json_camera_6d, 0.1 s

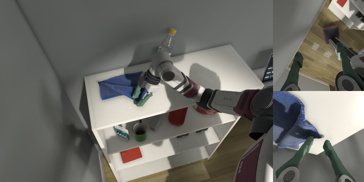R 8 36 874, -42 69 59, 40 72 -56, 32. L -5 354 344, 4 60 80, 43 -74 53, 100. Camera 1802, -4 -60 -80
{"right": {"position": [0.008, 0.036, 0.874], "rotation": [0.815, 0.006, 0.580, 0.397, 0.724, -0.564], "gripper": 0.032}, "left": {"position": [-0.005, 0.354, 0.344], "rotation": [-0.904, -0.318, 0.285, 0.425, -0.736, 0.526], "gripper": 0.100}}

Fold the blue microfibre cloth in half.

{"right": {"position": [0.009, 0.041, 0.879], "rotation": [0.816, 0.001, 0.578, 0.399, 0.723, -0.564], "gripper": 0.032}, "left": {"position": [-0.005, 0.354, 0.344], "rotation": [-0.904, -0.318, 0.286, 0.425, -0.737, 0.526], "gripper": 0.100}}
